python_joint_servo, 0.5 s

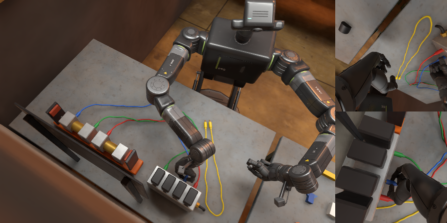R joints 102 13 -90 67 -103 93 -6, 648 -66 899, 49 36 -79, -29 -79 -54, 1, tips 15 36 105, 19 58 107, 6 45 62, -11 43 56, -22 42 50. L joints 108 37 -88 67 -52 98 -74, 535 140 1002, -36 -86 -35, -4 -36 93, 14, tips 17 -26 107, 18 -68 108, 6 -43 74, -10 -41 66, -21 -39 60. Torso joints 197. Base. Camera 855 -111 1943, -43 -11 -90, -29 96 2
right.servo_j([1.786, 0.232, -1.575, 1.164, -1.803, 1.626, -0.104])
right.gripper.move(0.001)
right.move_thumb(0.015, 0.036, 0.105)
right.move_index(0.019, 0.058, 0.107)
right.move_middle(0.006, 0.045, 0.062)
right.move_ring(-0.011, 0.043, 0.056)
right.move_little(-0.022, 0.042, 0.050)
left.servo_j([1.884, 0.651, -1.544, 1.164, -0.916, 1.712, -1.286])
left.gripper.move(0.014)
left.move_thumb(0.017, -0.026, 0.107)
left.move_index(0.018, -0.068, 0.108)
left.move_middle(0.006, -0.043, 0.074)
left.move_ring(-0.010, -0.041, 0.066)
left.move_little(-0.021, -0.039, 0.060)
torso.move(0.197)
base.move(0.000, 0.000, 0.000)

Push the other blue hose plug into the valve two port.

right.servo_j([1.786, 0.187, -1.567, 1.046, -1.786, 1.634, -0.148])
right.gripper.move(0.000)
right.move_thumb(0.020, 0.058, 0.090)
right.move_index(0.023, 0.035, 0.092)
left.servo_j([1.881, 0.645, -1.546, 1.154, -0.917, 1.715, -1.291])
left.move_middle(0.006, -0.044, 0.073)
